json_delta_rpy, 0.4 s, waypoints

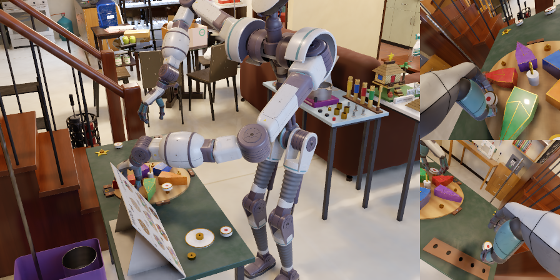R 378 -541 965, 0 1 -100, 98 -21 0, 66, tips 21 15 154, 30 101 155, 6 101 154. L 731 -187 849, 0 0 -100, -34 94 0, 36, tips 20 -29 153, 30 -84 155, 5 -86 154. Camera 1436 1262 1819, -56 -70 -43, -77 64 -3

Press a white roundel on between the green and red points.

{"right": {"position": {"x": 1.6, "y": -0.6, "z": -0.4}, "rotation": {"roll": 0.0, "pitch": 0.1, "yaw": 0.0}, "grip": 0.56, "thumb": {"thumb_x": 0.1, "thumb_y": -0.6, "thumb_z": 0.0}, "index": {"index_x": 0.0, "index_y": 0.2, "index_z": 0.0}}, "left": {"position": {"x": 0.0, "y": 0.8, "z": -12.6}, "rotation": {"roll": 0.2, "pitch": 0.5, "yaw": 0.0}, "grip": 0.18, "thumb": {"thumb_x": 3.9, "thumb_y": -31.7, "thumb_z": -9.1}, "index": {"index_x": -0.6, "index_y": 20.7, "index_z": -6.2}, "middle": {"middle_x": 0.6, "middle_y": 8.8, "middle_z": -2.7}}}
